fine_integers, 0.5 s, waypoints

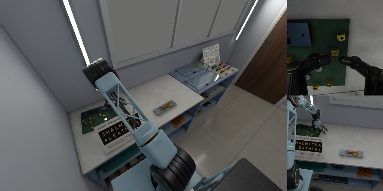R 827 30 851, 0 0 -100, -17 -99 0, 15, tips 0 -20 158, 30 125 157, 0 18 160, -30 125 157. Base. Camera 11 161 1732, 62 -37 -69, -52 -86 0
82684,3007,85145,31292,-2667,8,1528,0,-2023,15833,3034,12478,15679,0,1835,15987,-3034,12464,15682,0,0,0

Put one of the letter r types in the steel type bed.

82807,2878,83121,31269,-2935,10,1546,0,-2041,15842,3034,12472,15686,0,1846,15979,-3034,12430,15764,24,-2,-3
